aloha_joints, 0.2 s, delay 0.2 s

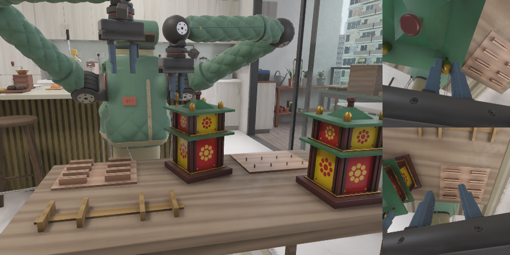R joints 133 32 -113 100 -55 87 46, 721 -83 1108, 0 0 -100, 24 -97 0, 40. L joints 125 40 -104 120 117 -85 -90, 598 90 1021, 0 0 -100, 24 -97 0, 16. Torso joints 459. Camera 1490 -108 1115, -94 26 -22, 27 96 1
[2.183, 0.704, -1.812, 2.102, 2.044, -1.490, -1.574, 0.15, 2.315, 0.557, -1.967, 1.741, -0.964, 1.515, 0.798, 0.36, 0.459]

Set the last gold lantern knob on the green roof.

[2.157, 0.705, -1.821, 2.124, 2.001, -1.469, -1.564, 0.00, 2.315, 0.557, -1.967, 1.741, -0.964, 1.515, 0.798, 0.36, 0.459]
